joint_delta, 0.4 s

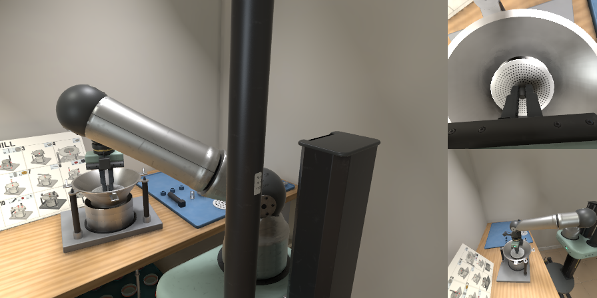R joints -56 62 -72 93 61 73 -6, 583 127 148, 0 0 -100, -38 -92 0, 11. Torso joints 589. Base. Camera -353 437 567, 72 -63 -29, -65 -76 2

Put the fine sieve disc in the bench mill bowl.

R502502503500501497499490 B500500500
